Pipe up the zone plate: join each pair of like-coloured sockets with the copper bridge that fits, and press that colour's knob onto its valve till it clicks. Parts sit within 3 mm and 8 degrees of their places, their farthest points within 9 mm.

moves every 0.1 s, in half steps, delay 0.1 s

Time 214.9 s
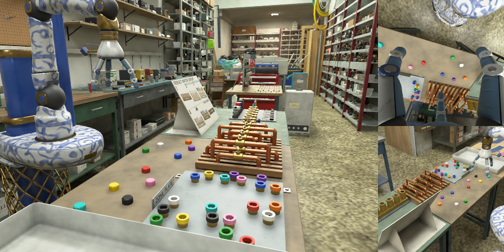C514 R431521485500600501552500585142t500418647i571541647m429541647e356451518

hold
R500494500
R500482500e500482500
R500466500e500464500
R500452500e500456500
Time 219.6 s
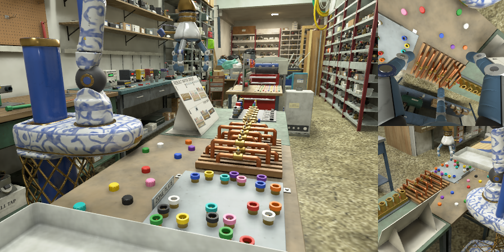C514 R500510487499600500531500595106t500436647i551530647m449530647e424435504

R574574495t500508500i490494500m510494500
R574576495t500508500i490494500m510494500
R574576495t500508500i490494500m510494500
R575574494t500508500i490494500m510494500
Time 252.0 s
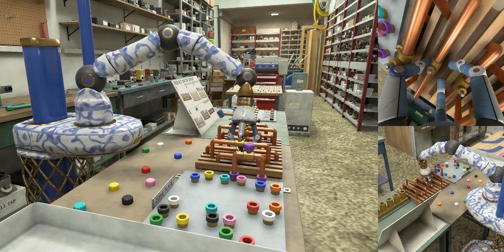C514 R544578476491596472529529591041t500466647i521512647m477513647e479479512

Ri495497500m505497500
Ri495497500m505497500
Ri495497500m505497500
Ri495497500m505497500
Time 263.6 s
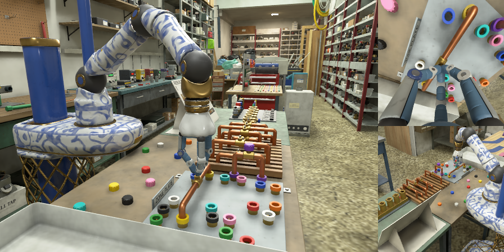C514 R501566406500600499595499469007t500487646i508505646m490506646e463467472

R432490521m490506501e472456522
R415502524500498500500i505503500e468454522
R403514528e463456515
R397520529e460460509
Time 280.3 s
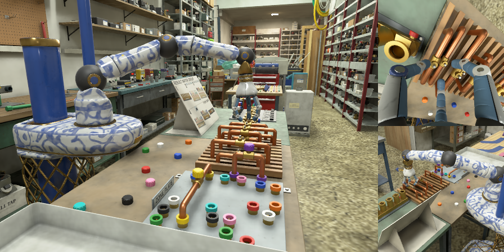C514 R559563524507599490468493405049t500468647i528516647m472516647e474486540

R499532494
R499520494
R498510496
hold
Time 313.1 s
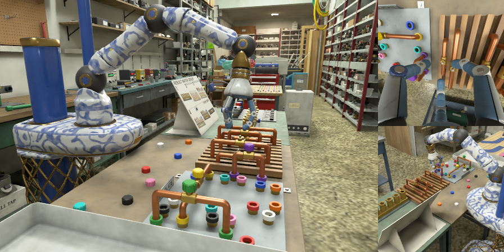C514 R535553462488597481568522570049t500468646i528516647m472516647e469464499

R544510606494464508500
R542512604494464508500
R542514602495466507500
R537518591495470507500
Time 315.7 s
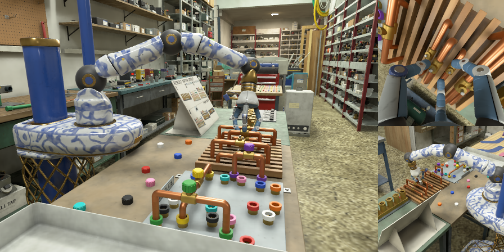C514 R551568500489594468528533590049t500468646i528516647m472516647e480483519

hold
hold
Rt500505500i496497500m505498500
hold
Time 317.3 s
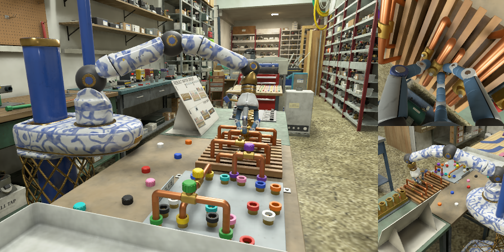C514 R551570500490594468528533590020t500468647i510505647m490505647e480484519

Ri494497500m505497500
Rt500505499i495497497m505497497
Rt500513496i486492490m514492490
Rt500521492i478487482m522487482
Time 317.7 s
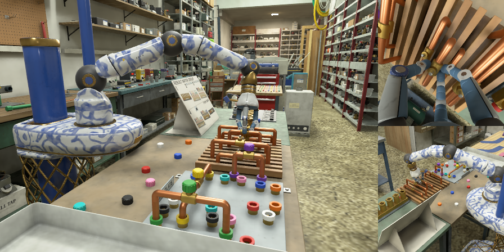C514 R551570500490594468528533590014t500470647i506503646m494503646e480484519

Rt500522490i476486479m524486479
Rt500523491i475486480m525486480
Rt500522491i476486480
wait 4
R499498502
R499496502
hold
hold
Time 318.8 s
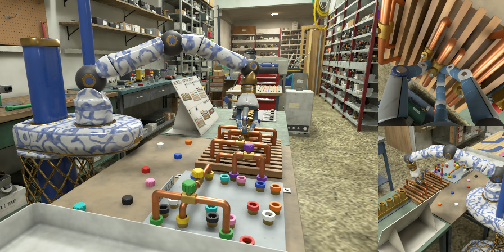C514 R551569500490594468528533590011t500471646i505503646m495503646e480484519

hold
R500488500
R500474500
R497458501
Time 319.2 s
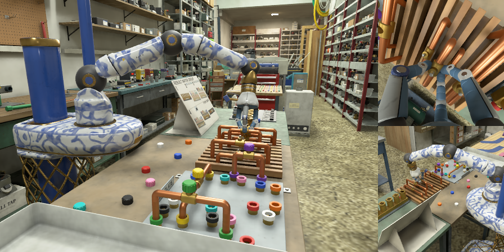C514 R551567501490594468528533590011t500471646i505503646m495503646e480483519

R498444499
R496430495
R491422484
R482422466
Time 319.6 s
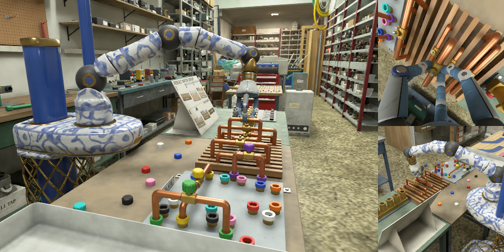C514 R551555500490594469528533590011t500471646i505503646m495503646e478479518

R473426447500500500500e470446484
R464438426e464442478
R458450413
R455464403502500501500
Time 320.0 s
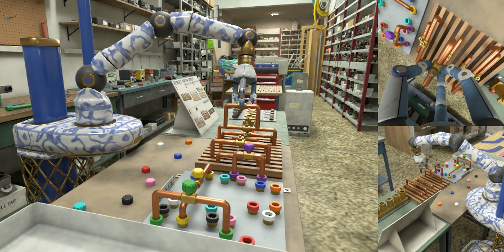C514 R545541487490594469528533590011t500471646i505503646m495503646e471467514

R455474400
R452480401501500498500
R450484400
R451486398500500500500
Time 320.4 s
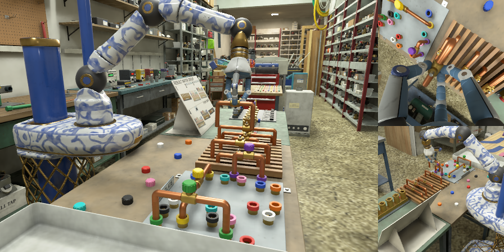C514 R534535463492595470528531591011t500471646i505503646m495503646e462456503

R453488399502500501500
R453490399
R453488399
R453488399500500500500
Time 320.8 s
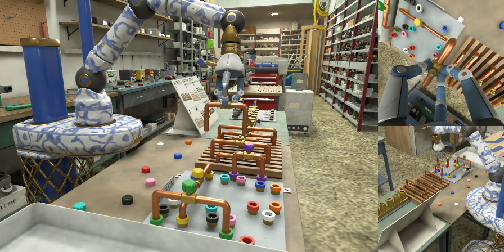C514 R525533444491595471528530591011t500471646i505503646m495503646e458453496

R453490399
R453494399501500498500e490502462
R451500398
R453508399500500500500
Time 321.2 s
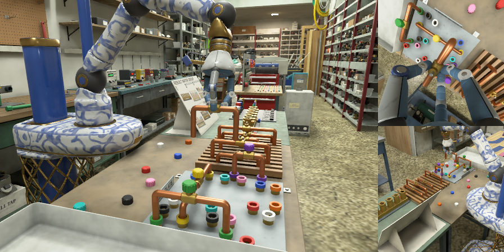C514 R513532420492596473529529591011t500471646i505503646m495503646e454453485

R453518402500500500500
R457534407
R462546415500500500500
R467562428
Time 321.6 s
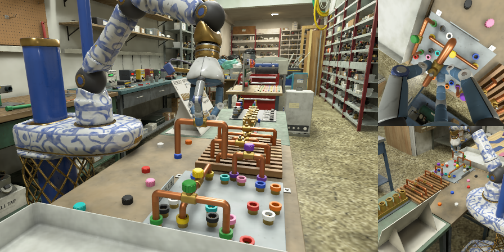C514 R505538402492596473529528592011t500471646i505503646m495503646e454455477

R473572440500500500500
R480574452
R483570461
R487552474
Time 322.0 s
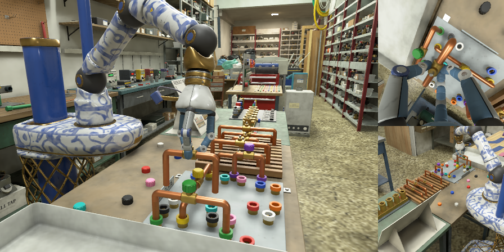C514 R499553389492596474529527592011t500471646i505503646m495503646e456463467

R491530484
R497512493501500498500
hold
hold
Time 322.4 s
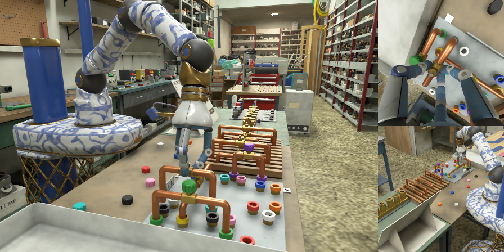C514 R497559386492596475529527592011t500471646i505503646m495503646e456467463

hold
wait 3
R500502500
R498508499501500498500
R498510499
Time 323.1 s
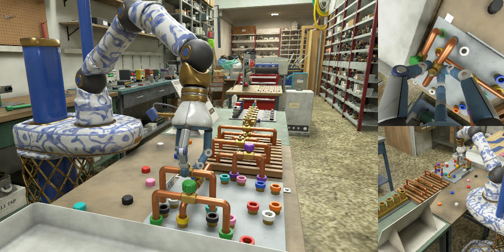C514 R497560386493596475529526592011t500471646i505503646m495503646e456467463

R498510499501500498500
R500510500
R500510500
R502508501
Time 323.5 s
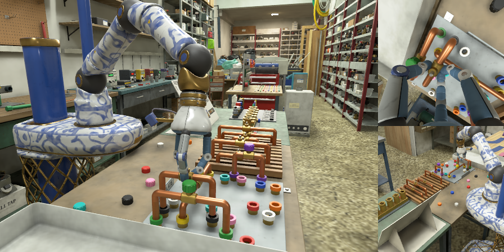C514 R497563386493597476529525592011t500471646i505503646m495503646e456468462

R502506501
hold
R500502500
hold
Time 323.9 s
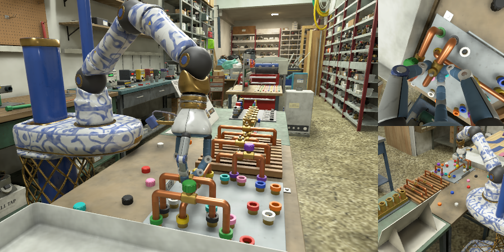C514 R497564386493597475529525592011t500471646i505503646m495503646e457468461

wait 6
R500500500
hold
hold
R500502500
R500506500t500517494i481489486m519489486
R498508499t500506498i493496496m507496496
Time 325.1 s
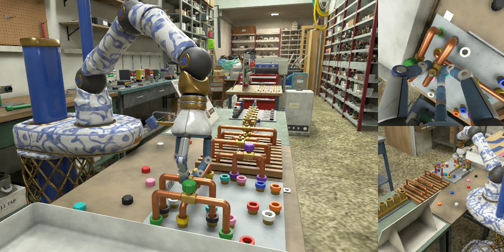C514 R497564386493597475529526592011t500471646i505503646m495503646e457469461

R499508497t500499500i501500500m499500500
Rt500499500i501501500m499501500
Rt500499500i501501500m499501500
R498500499t500499499i501501499m499501499
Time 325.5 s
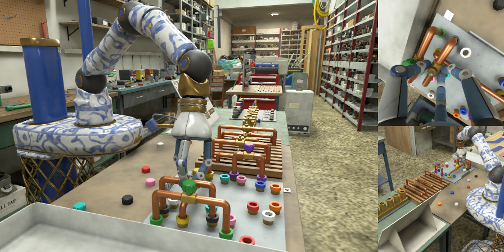C514 R497565386493597475529525592017t500468647i507505646m493505646e457469461

R498496499t500495500i506503500m494503500
R500480500t500489500i516509500m484509500
R499462502501500498500t500501500i511506500m489506500
R499456502504500498500t500506500i507503500m493504500
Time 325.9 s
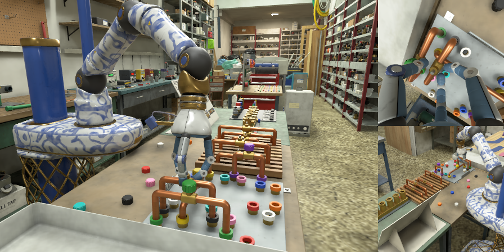C514 R497563386494597476529525592035t500461646i516510646m484510646e456468461

R498460499508500498500t500508500
R499470494511500498500t500505501
R497476493515500496500t500504500
R495486489518500495500t500505500m500500501
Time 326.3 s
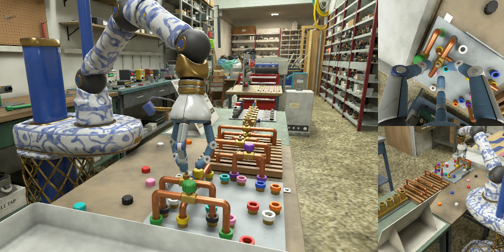C514 R497554385496599483530517594034t500471647i520511646m480512646e453467459

R496494488518500495500t500503500i499500501m501499501
R498502489518500495500t500505500i497499501m503498501
R497504491515500496500t500505500i496498500m505497500
R496504492511500498500t500505500i495497500m505497500
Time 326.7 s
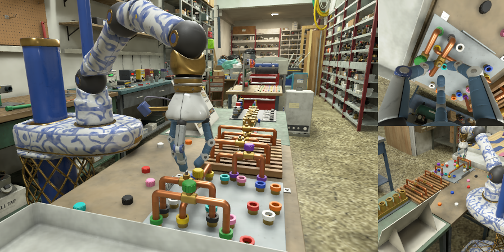C514 R496554383499600496530504595027t500477647i518510647m483510647e451472451

R498504496508500498500t500505500i495497500m505497500
R501504498t500505500i496498500m505497500
R498502499501500498500t500505500i495497500m505497500
Rt500505500i495497500m505497500
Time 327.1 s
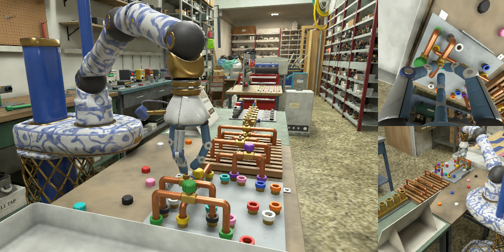C514 R496555383500600500530500595016t500482647i513507647m488507647e451475449

R500498500t500505500i495497500m505497500
Rt500505500i495497500m506497500
Rt500505500i495497500m505497499
Rt500505500i495497500
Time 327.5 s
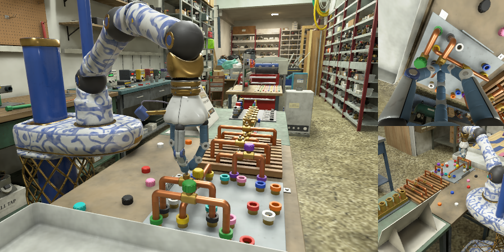C514 R496555383500600499530500595002t500489647i507504648m494504648e450475449

Rt500505500i496498499
hold
Rt500505497i492496495m508496496
R500500500
R501508498i493496496
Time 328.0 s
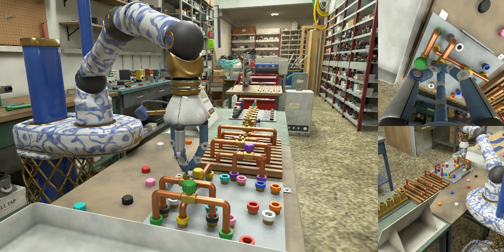C514 R496555383500600499530500595000t500492647i506503648m494504648e450475449

R504516498
R504522498
R503526499t500506498i490495495m509495495
R500534500t500506497i489494494m510494494
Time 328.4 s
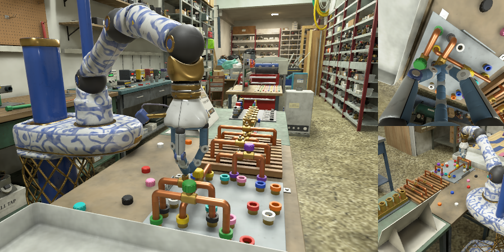C514 R496558383500600499530500595000t500492646i506502647m495503647e451477448

R497530501t500507497i489495494m511493493
R497532501t500508496i488495494m513493492
Rt500509495i487495493m514492491
Rt500510495i486494492m515492490
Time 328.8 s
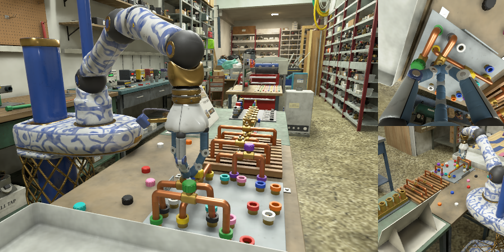C514 R497559383501600498530501595000t500492646i505501646m494503648e451476449

Rt500511494m516491489
Rt500512494i484493491m517491489
R490526500t500513493i483492490m518490488
R489530502t500514493i482492489m519490487
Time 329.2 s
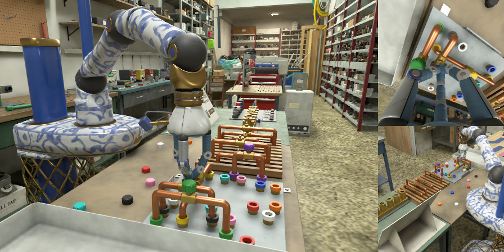C514 R498560383501600498530501596000t500492646i505501646m494503647e451477449

R487532501t500515492i481491488m520489486
Ri480491487m521489485e506508499
Rt500516491i479490486m522488484
hold
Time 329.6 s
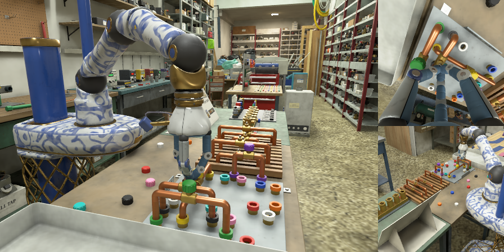C514 R498561383502600498529502596000t500493646i505501646m495503647e452477449

R487526501t500516491i478489485m522487483
R493504500502500501500t500508494i487494491m514492489
R497478501500500500500t500493499i504504499m496503497
R496456502t500482500i516511500m484510499
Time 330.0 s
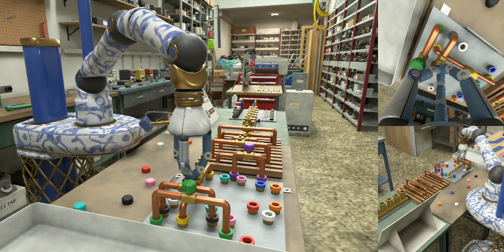C514 R498560383501600498529502596000t500492646i505501646m495503647e452477449

R491448506500504500500t500482502i517512502m483510501
R471466517500512500500i514509502
R449492528500520500500
R432520538503524499500m498501500
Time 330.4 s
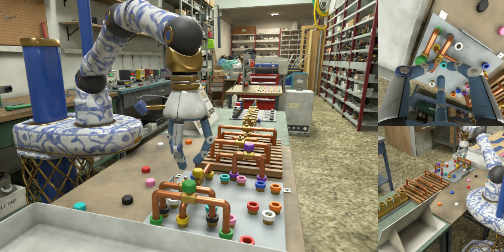C514 R495552384501600498533502594033t500475647i520512647m479512647e449470452

R423544544503528499500
R419558544502530501500
R419562544503530502500
R420562545503528502500e488480514
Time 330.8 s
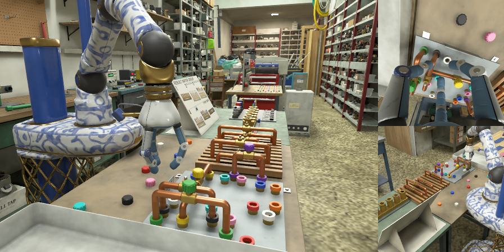C514 R477561394501600498554501584037t500474647i523513647m477513647e442458459

R423562544502528501500
R431556540502526501500
R440550531502522501500
R458536522502516501500
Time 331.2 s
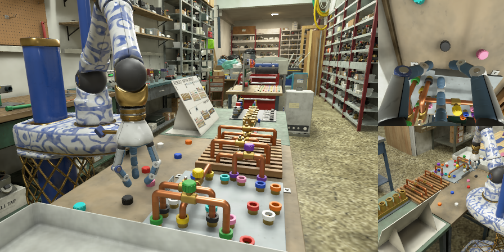C514 R463573402500600499568500573037t500474647i523513647m477513647e440455460

R474520513502510501500
R488508506
hold
hold
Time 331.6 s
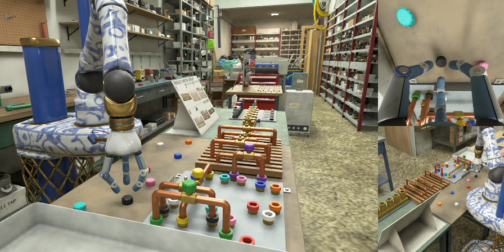C514 R456578406500600500574500567037t500474647i523513647m477513647e439455459

hold
R500500500
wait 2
R500510500
R503522499
